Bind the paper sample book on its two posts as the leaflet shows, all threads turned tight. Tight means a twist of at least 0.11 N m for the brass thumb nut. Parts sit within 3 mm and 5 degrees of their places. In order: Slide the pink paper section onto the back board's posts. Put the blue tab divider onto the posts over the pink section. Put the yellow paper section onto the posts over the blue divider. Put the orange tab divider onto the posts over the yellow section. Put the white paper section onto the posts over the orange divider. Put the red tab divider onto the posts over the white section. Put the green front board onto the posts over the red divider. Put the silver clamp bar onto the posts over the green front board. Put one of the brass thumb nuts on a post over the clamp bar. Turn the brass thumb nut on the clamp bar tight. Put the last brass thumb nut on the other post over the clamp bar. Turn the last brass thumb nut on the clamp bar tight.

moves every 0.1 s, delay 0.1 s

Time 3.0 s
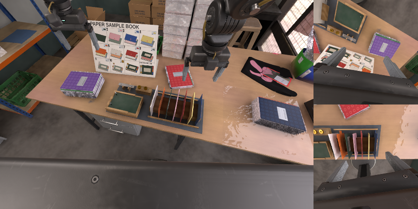C558 R541592337500600500600500498110e580482303 L423579367500600500400500502110e396500311

hold
R500497500 L500497500
R500490500e500490499 L500490500e500491500
R500481500e500482499 L500481500e500482500
R500475499e500476499 L500475499e500476500
R500475499e501477500 L500475499e500476500
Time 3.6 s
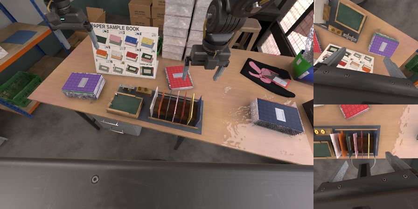C558 R541591337500600500600500498110e580482303 L423578367500600500400500502110e397500311

R500480500e500478502 L500480500e499478501
R500489500e499487503 L500489501e499486501
L500497500
hold
hold
